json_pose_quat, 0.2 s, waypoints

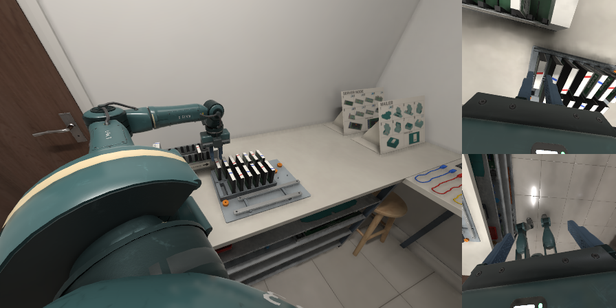R 398 -124 313, 0 0 -100, 0 -100 0, 110. L 343 538 134, 0 0 -100, 95 -30 0, 23. Base. Head 54 36. Camera 81 71 538, 48 65 -59, 81 -59 0
{"right": {"position": [0.398, -0.124, 0.313], "rotation": [0.000, -1.000, 0.000, 0.000], "gripper": 0.110}, "left": {"position": [0.343, 0.538, 0.134], "rotation": [0.002, -0.805, -0.593, -0.001], "gripper": 0.023}, "base": [0.000, 0.000, 0.000], "head": [0.941, 0.628]}

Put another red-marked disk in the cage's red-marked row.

{"left": {"position": [0.344, 0.532, 0.130], "rotation": [-0.001, -0.805, -0.593, 0.001]}, "head": [0.939, 0.628]}
